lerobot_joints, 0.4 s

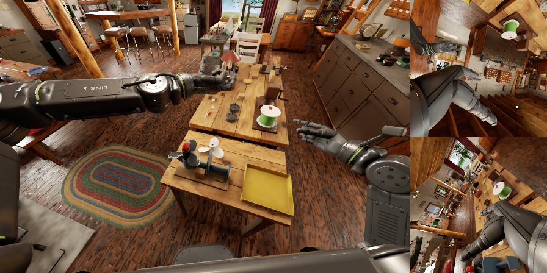R joints -15 30 45 141 76 -63 92, 415 -315 432, 55 84 1, 78 -50 -38, 61, tips 13 -11 103, 13 89 104, 5 37 63, -9 33 56, -18 32 51. L joints 104 35 -98 113 -6 -15 -21, 549 -88 551, 79 -51 36, 30 81 50, 81, tips 13 11 103, 20 -89 104, 5 -89 105, -8 -34 56, -18 -33 50. Torso joints 846. Base. Camera 141 -16 715, 67 -5 -74, -8 -100 -1
{"right_j1.pos": -15.4, "right_j2.pos": 30.3, "right_j3.pos": 44.8, "right_j4.pos": 141.0, "right_j5.pos": 76.0, "right_j6.pos": -63.4, "right_j7.pos": 92.4, "right_grip.pos": 75, "right_thumb_x.pos": 12.7, "right_thumb_y.pos": -10.6, "right_thumb_z.pos": 103.2, "right_index_x.pos": 13.0, "right_index_y.pos": 88.8, "right_index_z.pos": 103.9, "right_middle_x.pos": 4.8, "right_middle_y.pos": 36.7, "right_middle_z.pos": 62.5, "right_ring_x.pos": -8.5, "right_ring_y.pos": 33.4, "right_ring_z.pos": 56.0, "right_little_x.pos": -18.2, "right_little_y.pos": 32.3, "right_little_z.pos": 50.5, "left_j1.pos": 104.3, "left_j2.pos": 34.9, "left_j3.pos": -98.3, "left_j4.pos": 113.5, "left_j5.pos": -5.7, "left_j6.pos": -14.6, "left_j7.pos": -21.0, "left_grip.pos": 100, "left_thumb_x.pos": 12.7, "left_thumb_y.pos": 10.6, "left_thumb_z.pos": 103.2, "left_index_x.pos": 19.8, "left_index_y.pos": -88.9, "left_index_z.pos": 104.3, "left_middle_x.pos": 5.3, "left_middle_y.pos": -89.5, "left_middle_z.pos": 105.3, "left_ring_x.pos": -8.5, "left_ring_y.pos": -33.5, "left_ring_z.pos": 56.1, "left_little_x.pos": -18.2, "left_little_y.pos": -33.1, "left_little_z.pos": 50.0, "t1.pos": 846.0, "forward.pos": 0.0, "left.pos": 0.0, "turn_left.pos": 0.0}

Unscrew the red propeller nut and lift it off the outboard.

{"right_j1.pos": -15.4, "right_j2.pos": 30.3, "right_j3.pos": 44.7, "right_j4.pos": 141.0, "right_j5.pos": 76.1, "right_j6.pos": -63.4, "right_j7.pos": 92.3, "right_grip.pos": 75, "right_thumb_x.pos": 12.5, "right_thumb_y.pos": -10.3, "right_thumb_z.pos": 103.3, "right_index_x.pos": 13.8, "right_index_y.pos": 89.0, "right_index_z.pos": 104.3, "right_middle_x.pos": 4.7, "right_middle_y.pos": 36.1, "right_middle_z.pos": 63.0, "right_ring_x.pos": -8.5, "right_ring_y.pos": 33.4, "right_ring_z.pos": 56.4, "right_little_x.pos": -18.0, "right_little_y.pos": 32.3, "right_little_z.pos": 50.5, "left_j1.pos": 100.0, "left_j2.pos": 32.8, "left_j3.pos": -84.0, "left_j4.pos": 108.1, "left_j5.pos": 41.5, "left_j6.pos": -36.7, "left_j7.pos": -19.8, "left_grip.pos": 100, "left_thumb_x.pos": 12.7, "left_thumb_y.pos": 10.3, "left_thumb_z.pos": 103.3, "left_index_x.pos": 19.9, "left_index_y.pos": -89.0, "left_index_z.pos": 104.3, "left_middle_x.pos": 4.8, "left_middle_y.pos": -89.5, "left_middle_z.pos": 105.3, "left_ring_x.pos": -8.5, "left_ring_y.pos": -33.6, "left_ring_z.pos": 56.0, "left_little_x.pos": -18.0, "left_little_y.pos": -33.2, "left_little_z.pos": 50.1, "t1.pos": 846.2, "forward.pos": 0.1, "left.pos": 0.0, "turn_left.pos": 0.0}
